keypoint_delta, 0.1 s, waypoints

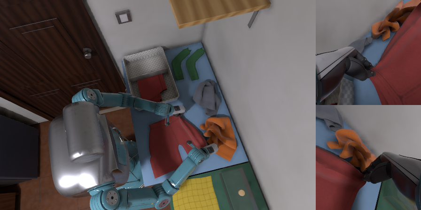R 224 1188 170, 4 100 2, 93 -5 36, 0, tips 15 36 126, 21 50 126, 5 51 125. L 56 1202 407, 4 100 2, -93 4 -37, 1, tips 16 -34 125, 22 -50 125, 9 -51 126. Base. Camera 2044, -7 93 37, 100 7 0

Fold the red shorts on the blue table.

R491483497503500500503500500t504538481i497476488m500490494 L496488498505501502497501499t503465484i497523488m497512493 B500501500
